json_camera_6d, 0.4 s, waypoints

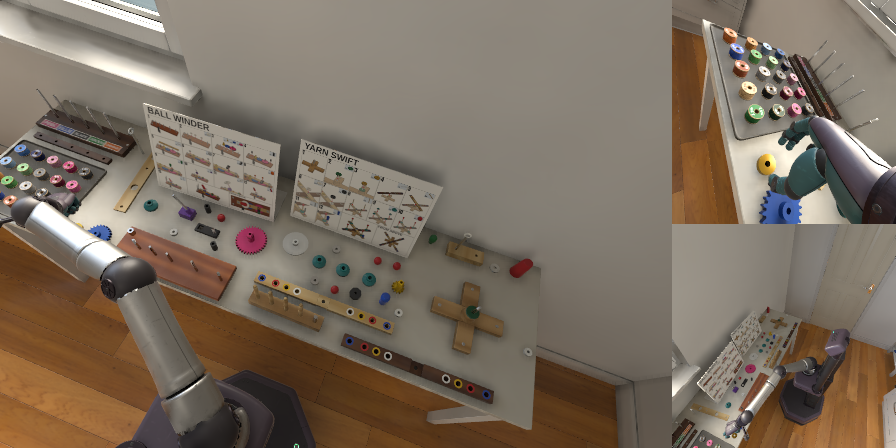R -806 -12 1080, -9 50 86, -40 -81 43, 46, tips 15 16 124, 24 78 125, 6 78 125, -10 40 66, -22 39 60. Base. Camera 1058, 10 -50 -86
{"arm": {"position": [-0.806, -0.012, 1.080], "rotation": [-0.913, 0.299, -0.276, -0.396, -0.811, 0.431], "gripper": 0.046, "thumb": [0.015, 0.016, 0.124], "index": [0.024, 0.078, 0.125], "middle": [0.006, 0.078, 0.125], "ring": [-0.010, 0.040, 0.066], "little": [-0.022, 0.039, 0.060]}, "base": [0.000, 0.000, 0.000]}

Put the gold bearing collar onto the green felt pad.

{"arm": {"position": [-0.811, 0.011, 1.115], "rotation": [-0.913, 0.300, -0.276, -0.396, -0.811, 0.431], "gripper": 0.047, "thumb": [0.015, 0.017, 0.124], "index": [0.024, 0.078, 0.125], "middle": [0.006, 0.078, 0.125], "ring": [-0.010, 0.040, 0.066], "little": [-0.021, 0.039, 0.060]}, "base": [0.000, 0.000, 0.000]}
